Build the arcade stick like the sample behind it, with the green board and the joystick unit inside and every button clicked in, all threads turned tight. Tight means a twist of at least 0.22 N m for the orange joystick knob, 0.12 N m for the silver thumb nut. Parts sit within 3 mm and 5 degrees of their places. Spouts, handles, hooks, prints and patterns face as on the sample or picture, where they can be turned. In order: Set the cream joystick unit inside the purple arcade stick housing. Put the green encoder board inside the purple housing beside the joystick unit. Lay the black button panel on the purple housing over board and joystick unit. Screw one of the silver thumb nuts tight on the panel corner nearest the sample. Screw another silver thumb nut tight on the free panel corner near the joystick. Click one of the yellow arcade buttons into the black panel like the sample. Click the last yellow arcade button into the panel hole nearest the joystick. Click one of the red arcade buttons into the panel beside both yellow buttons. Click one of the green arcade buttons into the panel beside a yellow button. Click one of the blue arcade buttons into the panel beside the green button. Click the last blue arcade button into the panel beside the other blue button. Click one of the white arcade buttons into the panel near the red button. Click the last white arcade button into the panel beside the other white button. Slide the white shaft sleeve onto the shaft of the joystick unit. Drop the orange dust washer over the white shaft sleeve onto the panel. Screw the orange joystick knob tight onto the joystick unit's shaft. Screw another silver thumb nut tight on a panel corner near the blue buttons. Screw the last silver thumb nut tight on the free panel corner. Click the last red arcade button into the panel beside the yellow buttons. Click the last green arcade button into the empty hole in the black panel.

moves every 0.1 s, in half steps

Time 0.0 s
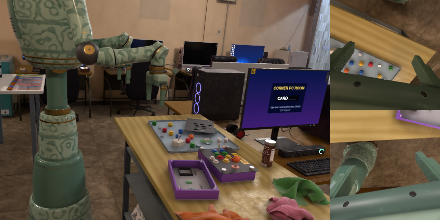C516 R496581555500600499550499414110e429530530 L449577642499600500449499586110e381528664

hold
R500496497500502500500
R503488486501506499500
R508472470504512499500e506486469
R514450454506520497500e511474448
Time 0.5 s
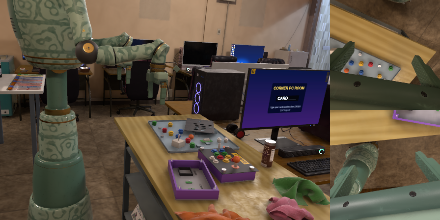C516 R498577551501600501544500410110e429528527 L449577642499600500449499586110e381528664

R520426442507528496500e516462435 L499498499
R520406437509530497500e519450424
R518384441509530497500e523436417
R512364452510528496500
R504350466509524497500e524410418
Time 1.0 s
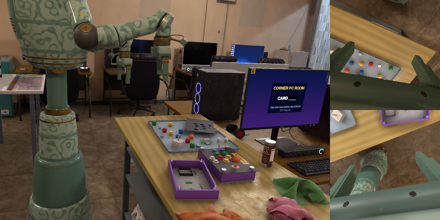C516 R502545536507599508518507402110e434513505 L449577642499600500449499586110e381528664

R492346483506518500500e530398427
R477350502503512503500e531390437
R466360519498506504500e531388451
R457378530496502507500e532394467
R451398533493500510500e530402479
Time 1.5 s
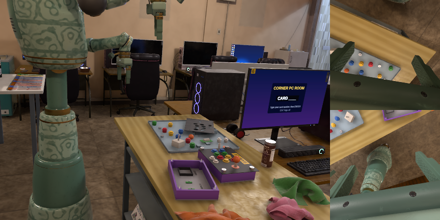C516 R494508540505600507510506401110e442484490 L449577642499600500449499586110e381528664

R450420531491498508500e526412489
R456440526491496508500e520430495
R466458519493498507500e517450500
R479476512496498504500
R490490504
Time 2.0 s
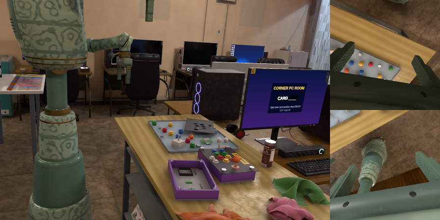C516 R485496545501600500512500401110e447468489 L449577642499600500449499586110e381529664

hold
hold
hold
R499500501
L501498501500502500500
L506494506501508499500
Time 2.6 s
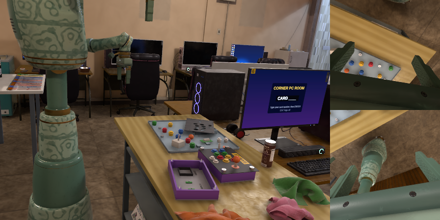C516 R485496545500600500513500401110e447467489 L449577642499600500450499587110e381529664

L512486513502518496500e511488526
L522480520504530493500e517480541
L528474529506542492500e524476549
L530468537507550493500e528470559
L532460547509558495500e532460569
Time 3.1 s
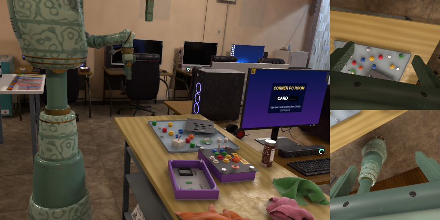C516 R485496545500600500513500401110e447467489 L455572647505600504475498597110e387523675

L530456557513566496500e534450579
L525452567516570499500e534438584
L518450580517572506500e529424588
L511446589518572510500e525410590
L502440600518572513500e515400591
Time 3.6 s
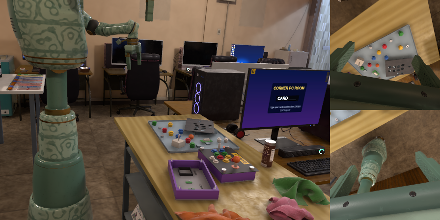C516 R485496545500600500513500401110e447467489 L462557669510599513546484587110e395504699

L493434612517570517500e504392588
L482430617514564520500e493386582
L472424618511558523500e481382573
L462420617507552524500e470382564
L454418611501546521500e458384557
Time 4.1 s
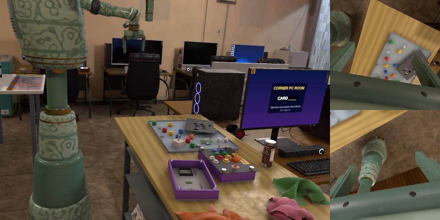C516 R485496545500600500513500401110e447467489 L456537701501598521589489544110e391473721

L450418601495540518500e448392547
Re497496497 L446420588493536515500e443404536
L445426572488532511500e439414528
L446434560486526508500e437430521
L454438547484522504500e442440514
